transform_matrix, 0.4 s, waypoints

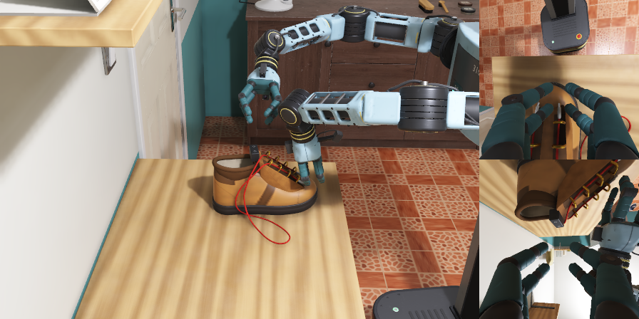R 628 -52 245, 23 82 -53, -96 27 0, 30, tips 18 -23 131, 19 23 131, -19 23 131, -19 -23 131. L 493 14 100, -28 -14 -95, 13 97 -18, 16, tips 19 16 131, 19 -16 131, -19 -17 131, -19 17 131. Base. Camera 798 1208 875, -8 -85 -51, -100 10 0
right matrix: -0.145 -0.962 0.233 0.628 -0.509 0.274 0.816 -0.052 -0.849 0.000 -0.529 0.245; gripper: 0.030; thumb: 0.018 -0.023 0.131; index: 0.019 0.023 0.131; middle: -0.019 0.023 0.131; ring: -0.019 -0.023 0.131
left matrix: -0.953 0.130 -0.275 0.493 0.174 0.975 -0.140 0.014 0.250 -0.181 -0.951 0.100; gripper: 0.016; thumb: 0.019 0.016 0.131; index: 0.019 -0.016 0.131; middle: -0.019 -0.017 0.131; ring: -0.019 0.017 0.131
base: 0.000 0.000 0.000

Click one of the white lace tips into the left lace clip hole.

right matrix: -0.145 -0.962 0.233 0.629 -0.509 0.274 0.816 -0.052 -0.849 0.000 -0.529 0.245
left matrix: -0.950 0.139 -0.279 0.507 0.185 0.972 -0.145 0.014 0.251 -0.190 -0.949 0.086; gripper: 0.018; thumb: 0.019 0.017 0.131; index: 0.019 -0.017 0.131; middle: -0.019 -0.018 0.131
